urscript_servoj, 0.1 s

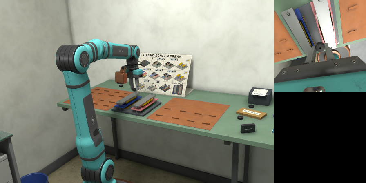R joints 12 -11 114 0 76 -168, 525 -104 143, 0 -1 -100, -41 -91 1, 30. Base. Camera -1101 -532 683, 92 23 -32, 22 -97 -7
servoj([0.2176, -0.1952, 1.9981, -0.0075, 1.3317, -2.9375])
rq_move(187)
set_base([0.000, 0.000, 0.0000])

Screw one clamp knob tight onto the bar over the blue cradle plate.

servoj([0.0935, -0.2378, 2.0528, -0.0008, 1.3261, -2.9721])
rq_move(198)
set_base([0.000, 0.000, -0.0001])
